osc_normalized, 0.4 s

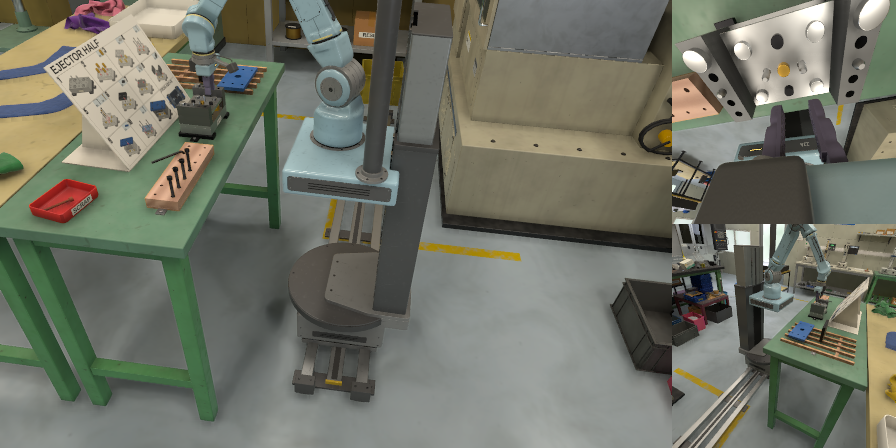R 463 -30 946, 0 -1 -100, 2 -100 1, 25. Base. Camera -99 1322 1597, 9 -77 -63, -99 -15 4

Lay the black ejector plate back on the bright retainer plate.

[0.002, 0.001, 0.203, 0.000, 0.000, 0.000, 0.23, 0.000, 0.000, 0.000]
